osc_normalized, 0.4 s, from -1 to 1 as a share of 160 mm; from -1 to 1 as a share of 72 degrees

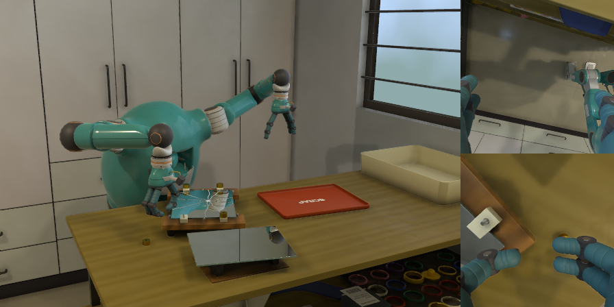R 582 -306 85, 0 -1 -100, 34 -94 1, 31, tips 0 -25 129, 12 23 130, -12 24 130. L 270 450 171, -1 0 -100, 0 -100 0, 126, tips 0 75 145, 12 -74 147, -12 -74 147. Base. Camera 1816 -1011 640, -76 59 -26, 61 79 0

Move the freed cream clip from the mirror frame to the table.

[0.023, 0.181, -0.014, -0.001, 0.002, -0.215, 0.50, 0.000, 0.000, 0.000, 0.000, 0.000, 0.000, 0.000, 0.000, 0.000, 0.000, 0.000, 0.000, 0.000, 0.000, 0.000, -1.00, 0.000, 0.000, 0.000, 0.000, 0.000, 0.000, 0.000, 0.000, 0.000, 0.000, 0.000, 0.000]
